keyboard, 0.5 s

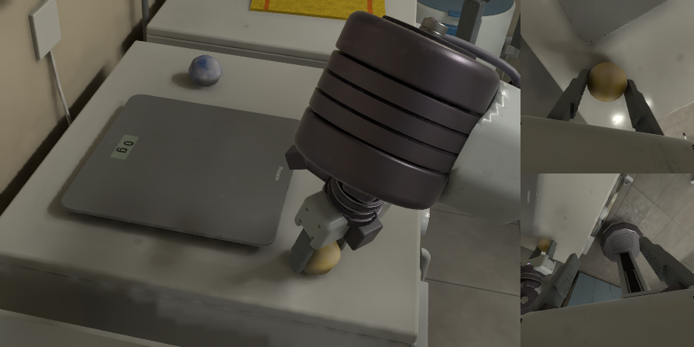R 319 389 758, 0 100 0, 84 0 55, 104. L 106 610 599, -19 95 25, 81 0 59, 59. Camera 632, 4 63 78, 100 -6 0

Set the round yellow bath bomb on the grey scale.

L> a6 r29 w7 x15
